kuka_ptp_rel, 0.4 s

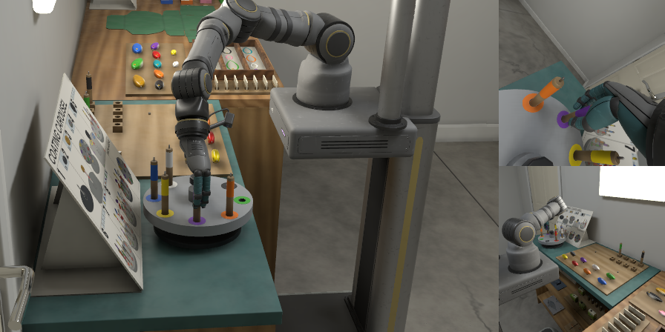R joints -14 71 65 66 -47 40 -28, 410 484 110, 5 2 -100, -3 100 2, 16, tips 13 24 106, 20 51 106, 6 54 106. Torso joints 583. Base. Camera 529 1759 785, -15 -89 -43, -99 14 5

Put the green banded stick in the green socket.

PTP_REL {A1 0.90, A2 -4.82, A3 4.13, A4 -1.52, A5 1.18, A6 6.48, A7 1.48}
GRIP(24.1)
SET_index({index_x 0.0, index_y 1.4, index_z 0.0})
